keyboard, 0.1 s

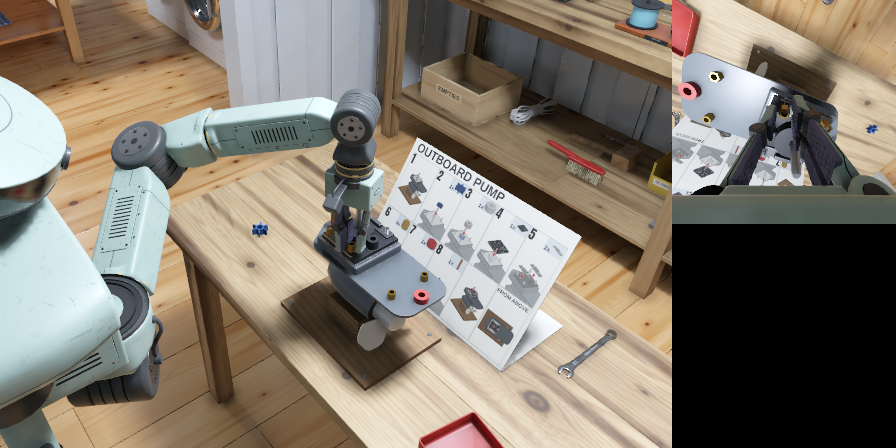R 32 746 874, 0 100 0, -87 0 49, 19. Base. Camera 1008, 0 63 78, 100 0 0

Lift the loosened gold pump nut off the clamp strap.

> q1 x12
